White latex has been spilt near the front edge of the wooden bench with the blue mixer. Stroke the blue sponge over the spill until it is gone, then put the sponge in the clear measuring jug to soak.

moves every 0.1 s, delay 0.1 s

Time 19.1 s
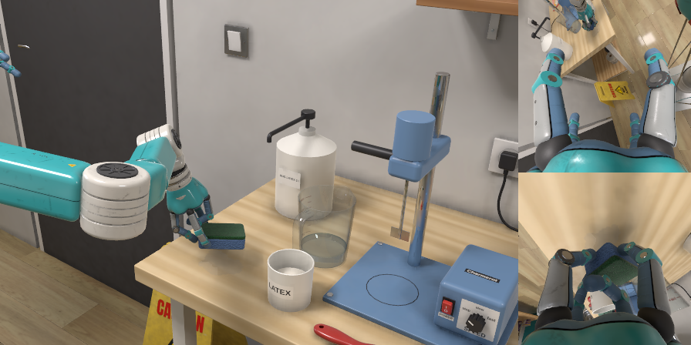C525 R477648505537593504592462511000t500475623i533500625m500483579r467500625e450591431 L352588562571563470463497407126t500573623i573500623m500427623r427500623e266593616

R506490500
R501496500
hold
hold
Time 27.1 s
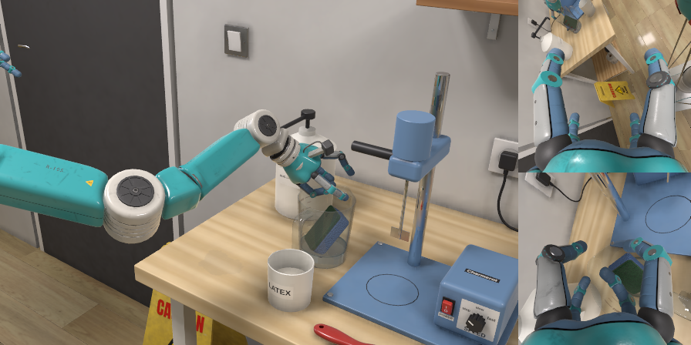C525 R540621512577562516440579487074t500448624i551500624m500535624r449500624e451606451 L352588562571563470463497407126t500573623i573500623m500427623r427500623e266593616

R465474488
R457479485
R454482484501501500500m500504499
R456484485
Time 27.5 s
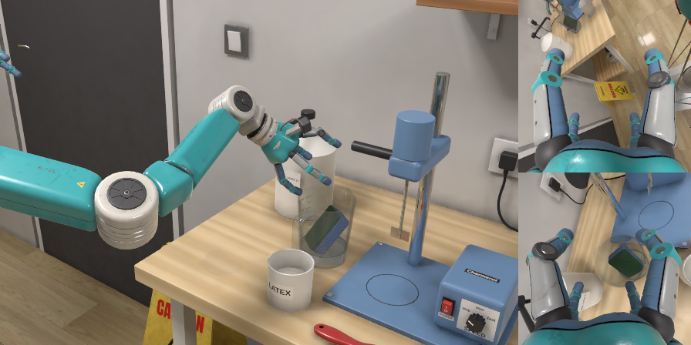C525 R525613508577562516440579487109t500438623i561500623m500561624r439500623e450604438 L352588562571563470463497407126t500573623i573500623m500427623r427500623e266593616

R461485487
R470488490
R480492493
R490496496
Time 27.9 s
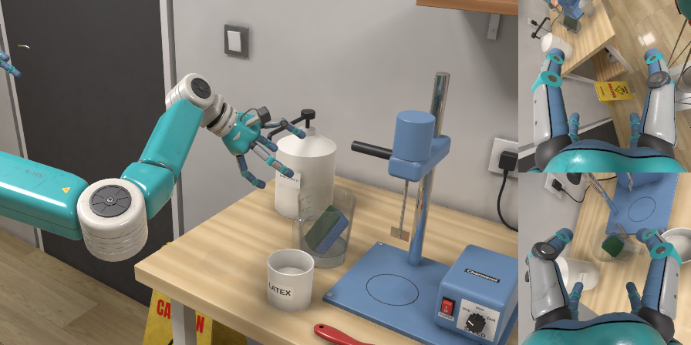C525 R509608503577561516440579488110t500438623i562500623m500562624r439500623e448601430 L352588562571563470463497407126t500573623i573500623m500427623r427500623e266593616

hold
hold
hold
hold
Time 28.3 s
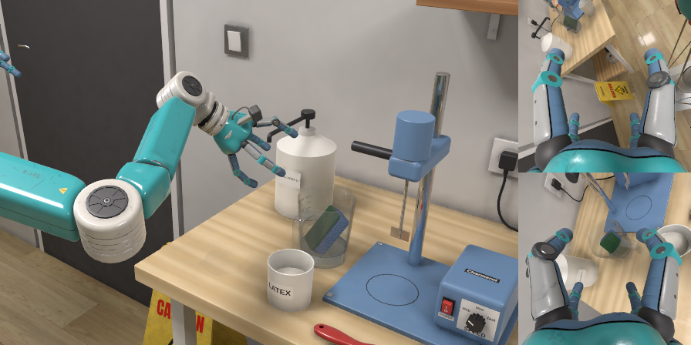C525 R507607503577562516440579488110t500438623i562500623m500562624r439500623e448601430 L352588562571563470463497407126t500573623i573500623m500427623r427500623e266593616

hold
hold
hold
hold
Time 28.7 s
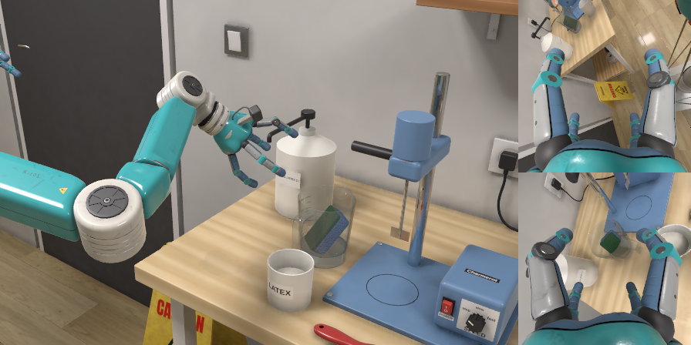C525 R507607503577562516440579488110t500438623i562500623m500562624r439500623e448601430 L352588562571563470463497407126t500573623i573500623m500427623r427500623e266593616

hold
hold
hold
hold
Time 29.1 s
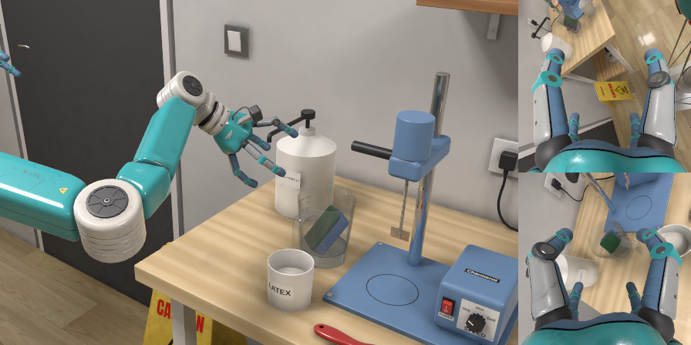C525 R507607503577562516440579488110t500438623i562500623m500562624r439500623e448601430 L352588562571563470463497407126t500573623i573500623m500427623r427500623e266593616

hold
hold
hold
hold
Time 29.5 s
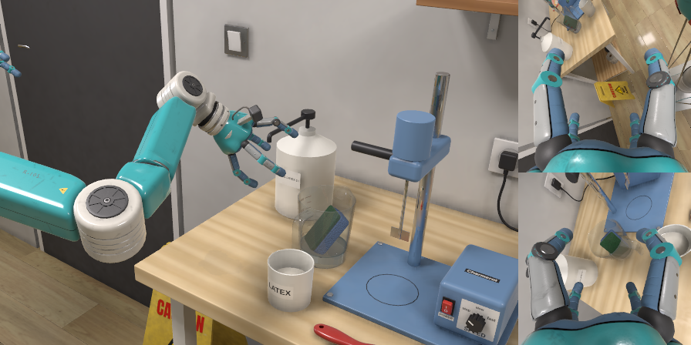C525 R507607503577562516440579488110t500438623i562500623m500562624r439500623e448601430 L352588562571563470463497407126t500573623i573500623m500427623r427500623e266593616

done
